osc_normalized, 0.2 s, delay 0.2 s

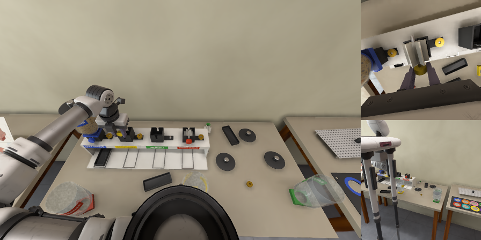R 612 281 219, 2 4 -100, 0 -100 -4, 28. Base. Head 1 49. Camera 248 1 734, 66 1 -75, 1 -100 0

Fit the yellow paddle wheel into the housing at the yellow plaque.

[-0.002, 0.000, -0.070, 0.000, 0.000, 0.000, 0.54, 0.000, 0.000, 0.000, 0.000, 0.000]
